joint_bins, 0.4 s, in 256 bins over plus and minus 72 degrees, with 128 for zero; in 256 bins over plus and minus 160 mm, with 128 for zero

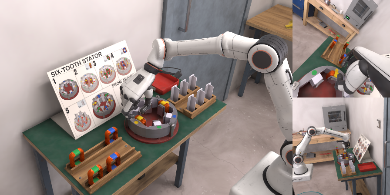R joints -10 29 85 21 76 -118, 630 245 94, -1 3 -100, 3 100 3, 16, tips 24 40 154, 24 93 157, 9 61 105, -14 56 92, -31 57 83. Torso joints 388. Base. Camera -103 924 961, 56 -56 -61, -68 -73 4

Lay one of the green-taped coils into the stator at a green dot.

111 118 140 139 81 189 31 128 128 128 128 128 128 128 128 128 128 128 129 128 127 129 128 128 128 128
